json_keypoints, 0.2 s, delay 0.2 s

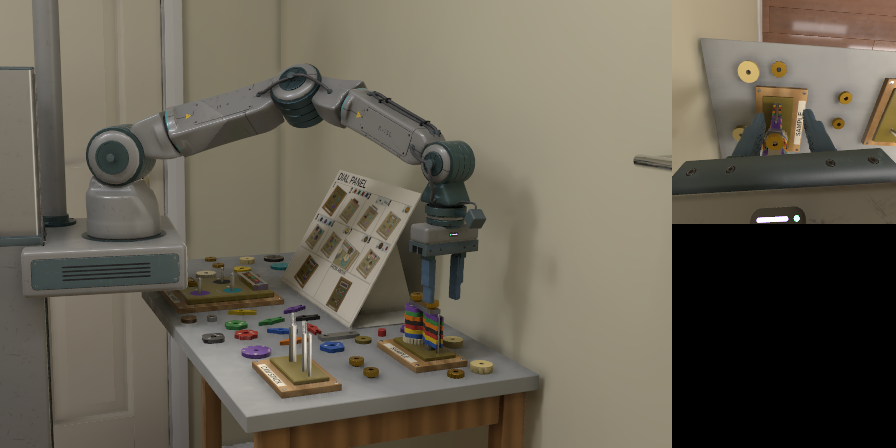R 559 -447 135, -1 1 -100, -97 -26 1, 45. Base. Camera -27 -1797 513, 28 94 -18, 96 -28 1
{"arm": {"points": [559.8, -447.6, 254.6, 589.9, -438.5, 134.3, 527.5, -455.2, 134.8]}, "base": [0.0, 0.0, 0.000]}

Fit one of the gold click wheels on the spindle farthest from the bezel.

{"arm": {"points": [574.2, -485.0, 170.8, 604.8, -476.2, 50.6, 542.6, -493.9, 50.9]}}
